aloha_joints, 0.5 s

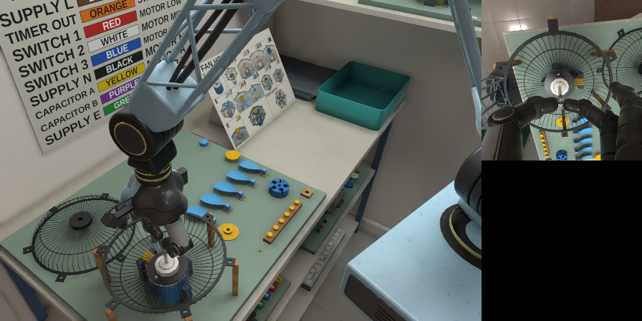R joints -68 30 -27 119 21 34 19, 463 405 179, 5 1 -100, 99 14 5, 7, tips 0 -18 158, 30 94 176, 0 12 161, -30 95 176. Torso joints 596. Base. Camera -1 584 763, 61 -49 -63, -61 -79 2
[-1.195, 0.515, -0.474, 2.074, 0.363, 0.586, 0.339, 0.05, 0.000, -0.018, 0.158, 0.030, 0.094, 0.176, 0.000, 0.012, 0.161, -0.030, 0.095, 0.176, 0.596, 0.000, 0.000, 0.000]

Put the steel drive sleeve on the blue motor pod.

[-1.183, 0.529, -0.460, 2.079, 0.374, 0.567, 0.329, 0.00, 0.000, -0.011, 0.154, 0.030, 0.095, 0.176, 0.000, 0.000, 0.154, -0.030, 0.095, 0.176, 0.596, 0.000, 0.000, 0.000]
